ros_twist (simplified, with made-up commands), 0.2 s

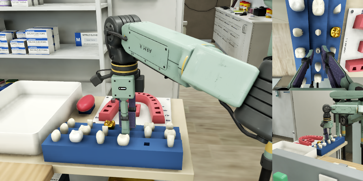R 622 -69 68, 0 0 -100, -26 -96 0, 23. Base. Camera 684 502 402, -14 -91 -38, -99 16 -1

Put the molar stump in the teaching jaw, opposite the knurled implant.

twist: {linear: {x: 0.002, y: -0.005, z: -0.039}, angular: {x: 0.00, y: 0.00, z: 0.00}}
gripper: {position: 0.023}
cmd_vel: {linear: {x: 0.000, y: 0.000}, angular: {z: 0.00}}
